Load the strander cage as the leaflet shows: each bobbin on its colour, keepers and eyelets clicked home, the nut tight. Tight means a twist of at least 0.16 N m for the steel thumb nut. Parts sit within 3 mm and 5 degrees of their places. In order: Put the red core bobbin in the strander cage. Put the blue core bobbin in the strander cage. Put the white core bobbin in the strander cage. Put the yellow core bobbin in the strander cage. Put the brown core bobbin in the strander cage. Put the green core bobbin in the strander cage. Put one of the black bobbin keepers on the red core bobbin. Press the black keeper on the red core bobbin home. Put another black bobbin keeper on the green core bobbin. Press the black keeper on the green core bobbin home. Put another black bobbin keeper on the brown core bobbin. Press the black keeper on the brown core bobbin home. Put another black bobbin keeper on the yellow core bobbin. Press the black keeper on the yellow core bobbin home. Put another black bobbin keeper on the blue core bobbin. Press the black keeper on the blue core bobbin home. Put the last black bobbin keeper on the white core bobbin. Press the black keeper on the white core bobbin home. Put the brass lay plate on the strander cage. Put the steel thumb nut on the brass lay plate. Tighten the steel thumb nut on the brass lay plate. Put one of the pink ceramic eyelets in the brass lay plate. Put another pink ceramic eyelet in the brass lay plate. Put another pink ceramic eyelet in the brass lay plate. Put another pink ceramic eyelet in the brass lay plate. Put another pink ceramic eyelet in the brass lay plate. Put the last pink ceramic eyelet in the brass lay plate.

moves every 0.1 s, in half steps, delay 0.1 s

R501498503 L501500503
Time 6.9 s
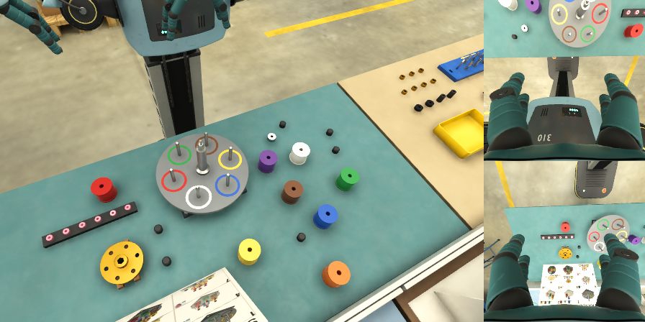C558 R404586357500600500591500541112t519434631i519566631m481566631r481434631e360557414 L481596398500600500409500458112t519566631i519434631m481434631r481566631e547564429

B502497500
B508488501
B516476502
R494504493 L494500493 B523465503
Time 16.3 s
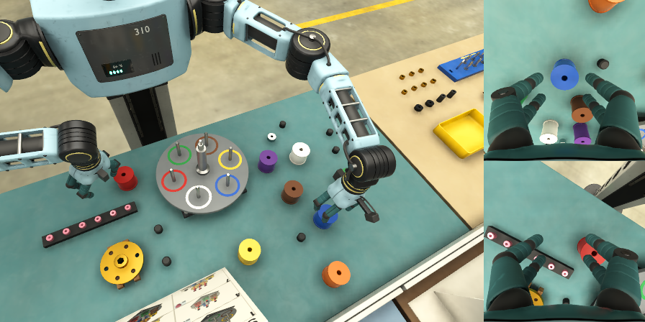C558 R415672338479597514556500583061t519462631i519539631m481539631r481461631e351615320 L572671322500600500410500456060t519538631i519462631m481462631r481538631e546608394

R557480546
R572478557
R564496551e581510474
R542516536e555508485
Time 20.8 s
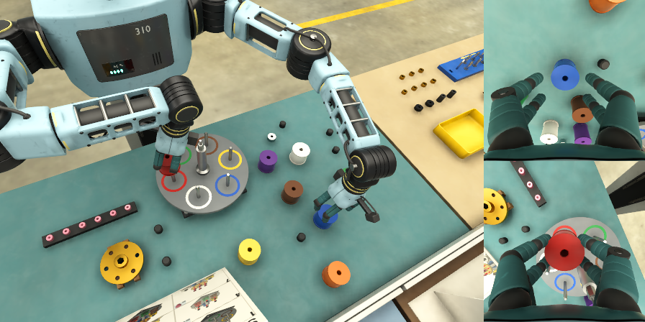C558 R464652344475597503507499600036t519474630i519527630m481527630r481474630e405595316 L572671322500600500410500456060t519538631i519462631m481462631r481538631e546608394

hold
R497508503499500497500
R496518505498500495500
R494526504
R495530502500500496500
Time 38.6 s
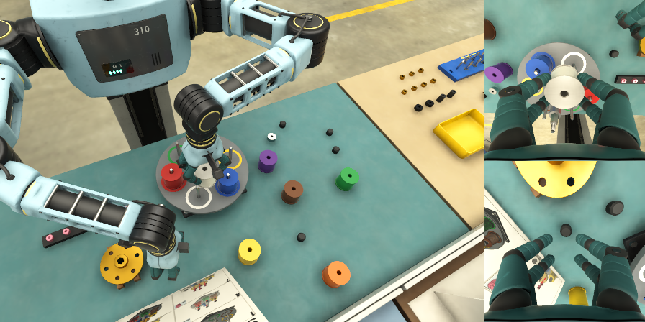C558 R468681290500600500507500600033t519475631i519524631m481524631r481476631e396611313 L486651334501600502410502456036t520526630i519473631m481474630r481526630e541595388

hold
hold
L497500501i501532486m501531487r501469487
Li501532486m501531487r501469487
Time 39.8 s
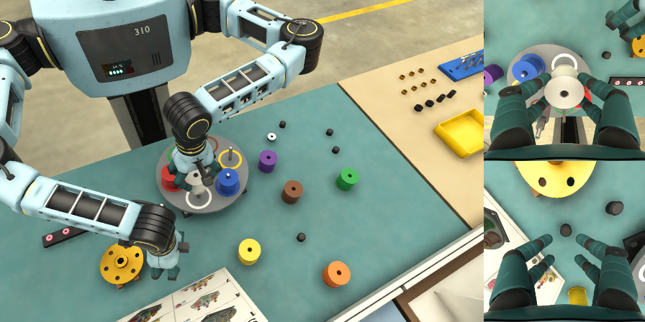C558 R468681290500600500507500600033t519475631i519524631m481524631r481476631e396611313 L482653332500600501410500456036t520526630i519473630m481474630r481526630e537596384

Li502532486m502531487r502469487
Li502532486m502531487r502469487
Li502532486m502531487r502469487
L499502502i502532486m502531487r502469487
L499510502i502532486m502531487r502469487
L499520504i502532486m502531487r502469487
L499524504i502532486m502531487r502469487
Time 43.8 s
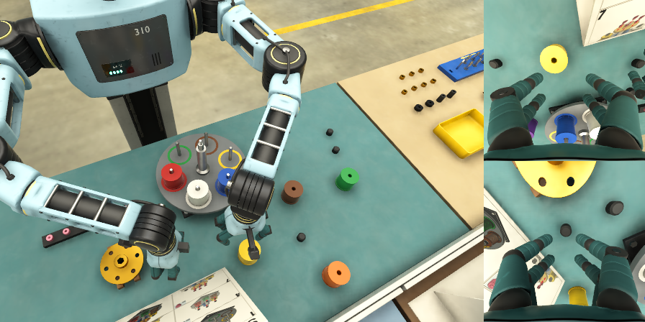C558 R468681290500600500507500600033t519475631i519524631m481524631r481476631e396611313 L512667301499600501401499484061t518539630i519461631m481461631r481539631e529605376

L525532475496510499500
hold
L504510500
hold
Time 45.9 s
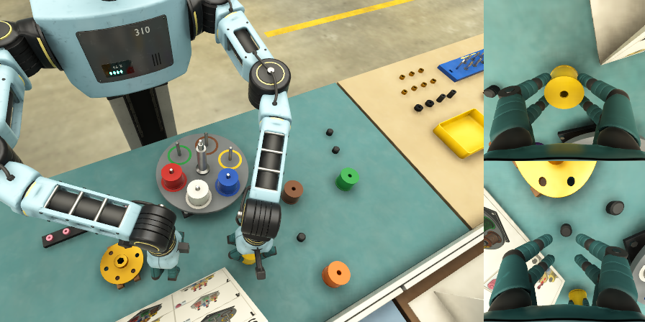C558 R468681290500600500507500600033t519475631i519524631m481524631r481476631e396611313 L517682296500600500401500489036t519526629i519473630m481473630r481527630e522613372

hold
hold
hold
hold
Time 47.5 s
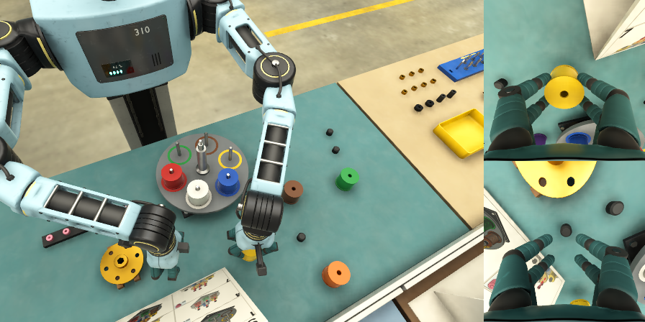C558 R468681290500600500507500600033t519475631i519524631m481524631r481476631e396611313 L516675297500600500401500490036t519526629i519473630m481473630r481527630e524610373

Re504500501 L486428585500514500500e574456557
L483416603500516500500e578448570
L483414614502518501500
L484422623502520501500
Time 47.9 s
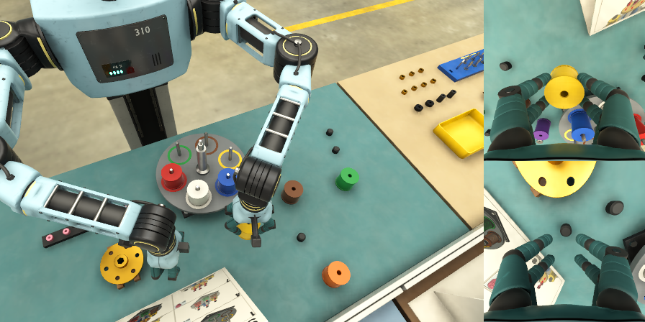C558 R468681290500600500507500600033t519475631i519524631m481524631r481476631e396611313 L514664310501600499400501497036t520526629i519473630m481473630r481527630e536604382

L487432630504520501500
L487444637504520500500
L487456641504518500500
L479468645504518500500t499481494i501531487m501532487r501468487
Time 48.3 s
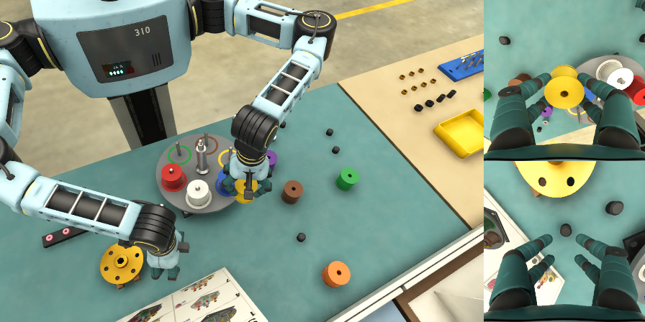C558 R468681290500600500507500600033t519475631i519524631m481524631r481476631e396611313 L512654330501600499400501508036t520526629i519473630m481474630r481527630e547598396

L469476643504518501500i501531487m501532487r501468487
L461486637502518501500i501531487m501531487r501468487
L456496627503518499500i501531487m501531487r501469487
L462506601503516499500i502531487m502531487r502469487e511498548
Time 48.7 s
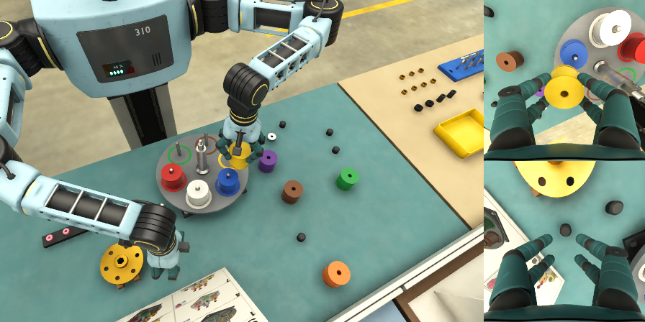C558 R468681290500600500507500600033t519475631i519524631m481524631r481476631e396611313 L508650352501600499402501518036t520526629i519473630m481474630r481526630e554597411

L469512572i502531487m502531487r502469487
L481512542504506501500i502531487m502531487r502469487
Li502531487m502531487r502469487
Li502531487m502531487r502469487
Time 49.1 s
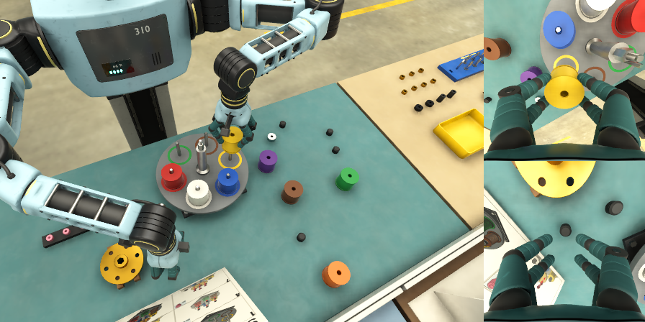C558 R468681290500600500507500600033t519475631i519524631m481524631r481476631e396610313 L503652363501600499403501524036t520526629i519473630m481474630r481526630e556597418

Li502531487m502531487r502469487
Li502531487m502531487r502469487
Li502531487m502531487r502469487
Li502531487m502531487r502469487
Li502531487m502531487r502469487
Lt498481494i502531487m502531487r502469487
L498498499i502531487m502531487r502469487
Li502531487m502532487r502469487
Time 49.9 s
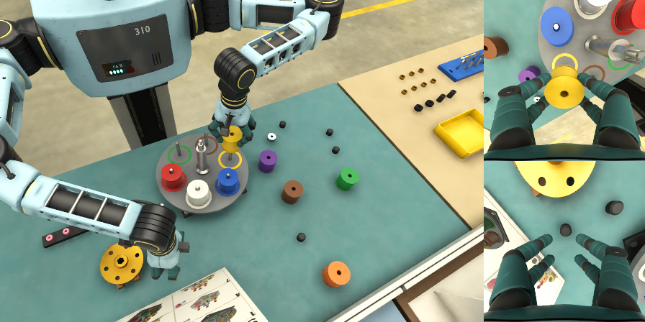C558 R468681290500600500507500600033t519475631i519524631m481524631r481476631e396610313 L503653364501600500403501524036t519526629i519474630m481474630r481526630e556598419

Li502531487m502532487r502469487
Li502531487m502532487r502469487
Li502531487m502532487r502469487
Li502531487m502532487r502469487
Li502531487m502532487r502469487
L497502503i502531487m502532487r502469487
L495510502i502531487m502532487r502469487
L495518502i502531487m502532487r502469487
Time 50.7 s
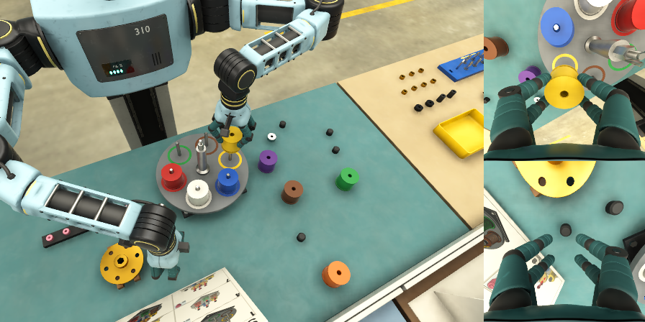C558 R468681290500600500507500600033t519475631i519524631m481524631r481476631e396610313 L503653363501600500403501524036t519526630i519474630m481474630r481526630e556598418

L497524503i503531487m502532487r503469487
L497532501i503531487m503532487r503469487
L497544503i503531487m503532487r503469487
L497554501t499482495i503531487m503532487r503469487
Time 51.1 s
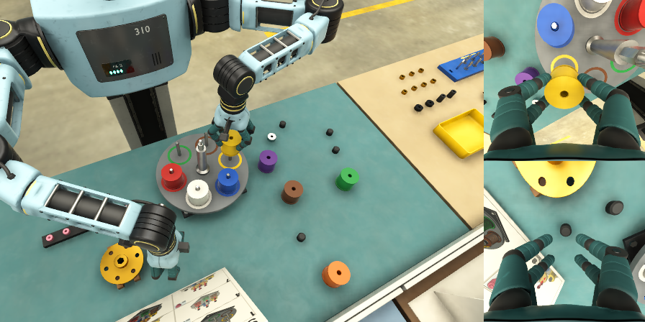C558 R468681290500600500507500600033t519475631i519524631m481524631r481476631e396610313 L503658363501600500403501524036t519526630i519474630m481474630r481526630e556599418

L497562501i503531487m503532487r503469487
L497560501i503531487m503532487r503469487
L497550503t499481494i503531487m503531487r503469487
L497536501i503531487m503531487r503469487
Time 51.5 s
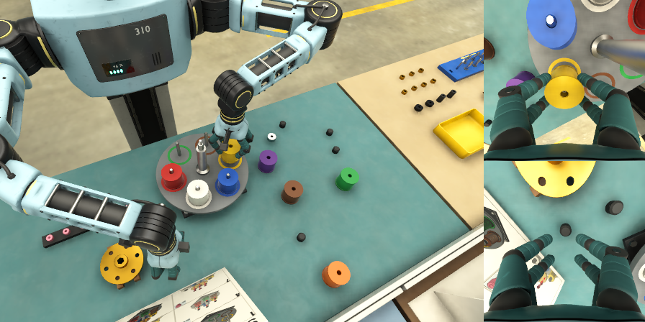C558 R468681290500600500507500600033t519475631i519524631m481524631r481476631e396610313 L503667364501600501403501524036t519526630i519474630m481474630r481526630e556603417

L497522501i503531487m503531487r503469487
L497512501i503531487m503532487r503469487
Li503531487m503532487r503469487
Li503531487m503531487r503469487
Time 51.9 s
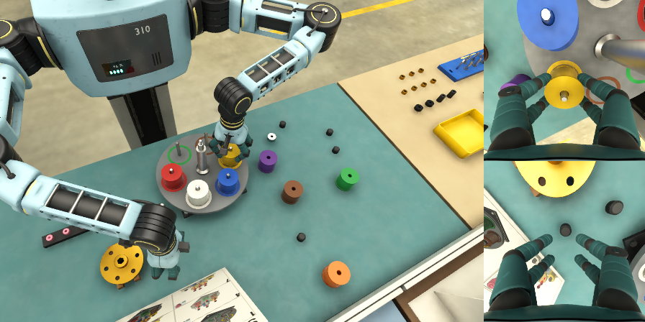C558 R468681290500600500507500600033t519475631i519524631m481524631r481476631e396610313 L503672364501600500403501524036t519526630i519474630m481474630r481526630e556605417

Li503531487m503531487r503469487
Li503531487m503531487r503469487
Li503531487m503531487r503469487
Li503531487m503531487r503469487
L497498501t499490498i502517495m502517495r502483495
Lt500501500i500501500m500501500r500500499
Lt500502500i500498500m500498500r500502500
Lt500504500i500496500m500496500r500504500
L497488501t500510500i500490500m500490500r500510500
L497470501t499511500i500489500m500489500r500511500
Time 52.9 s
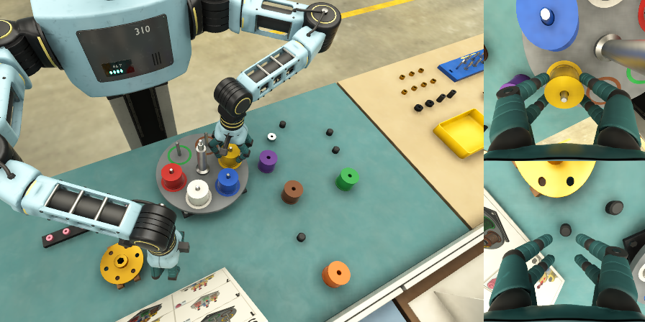C558 R468681290500600500507500600033t519475631i519524631m481524631r481476631e396610313 L503672364501600500403501524044t519530630i519470630m481470630r481530630e556605417

L517448496500498500500t499508501r500508501
L548432487503490499500t499503501i500496501m500496501r500503501
L579430473507478498500t500500501i500499501
L603438461512464498500m500501500
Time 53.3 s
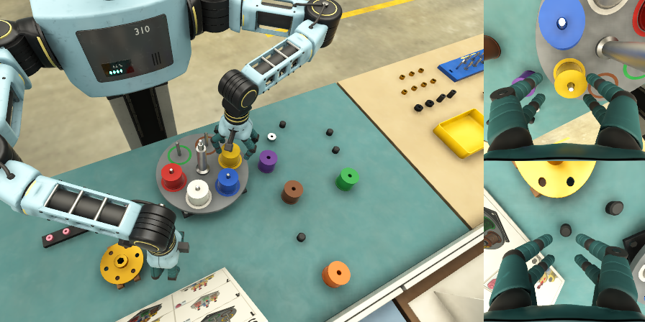C558 R468681290500600500507500600033t519475631i519524631m481524631r481476631e396610313 L507664362501600501402501521062t518539631i519461631m481461631r481539631e556603419

L614456446513454499500i500501500m500501500e498478495
L618476431515448500500e493484469
L617498422515446500500
L618522424517444500500
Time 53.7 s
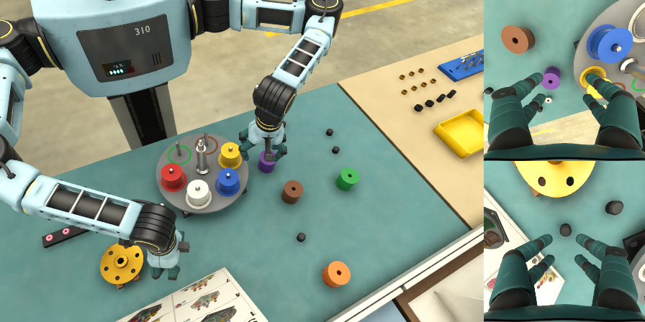C558 R468681290500600500507500600033t519475631i519524631m481524631r481476631e396611313 L525657353499600509400499497061t519539631i519461631m481461631r481539631e556600420

L615544434514444501500
L608562444514446501500
L589570460511454500500
L559566476507468498500
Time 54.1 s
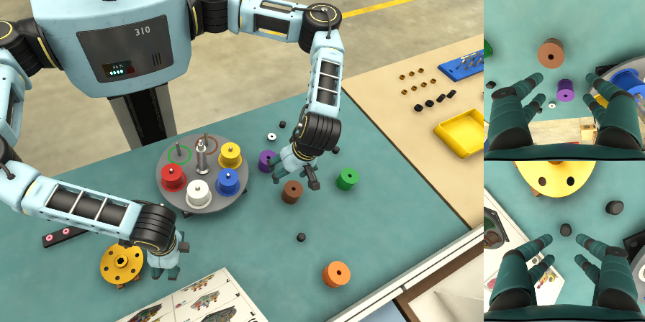C558 R468681290500600500507500600033t519475631i519524631m481524631r481476631e396611313 L543664342493598517406499467061t519539631i519461631m481461631r481539631e554602411

L533550487503480499500
L515530495501490498500
hold
hold
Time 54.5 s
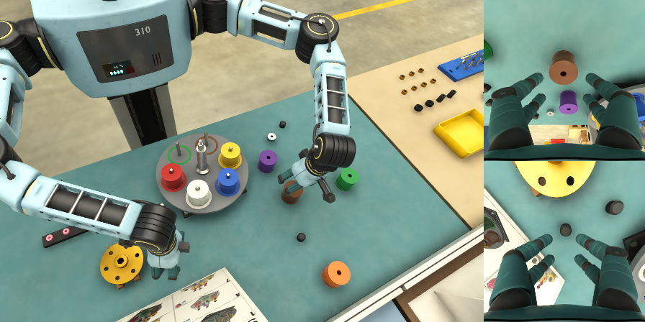C558 R468681290500600500507500600033t519475631i519524631m481524631r481476631e396611313 L549671340491598519410500457061t519539631i519461631m481461631r481539631e552605406

hold
hold
hold
L497520501
L497540501
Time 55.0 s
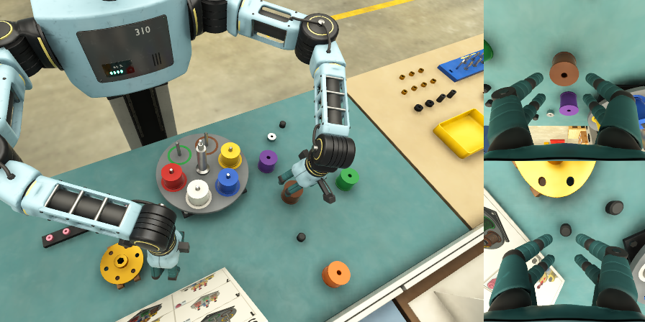C558 R468681290500600500507500600033t519475631i519524631m481524631r481476631e396611313 L550672340491598519410500456061t519539631i519461631m481461631r481539631e552606406

L497556501
L497558501
L497548501
L497536503t500494500i500506500m500506500r500494500
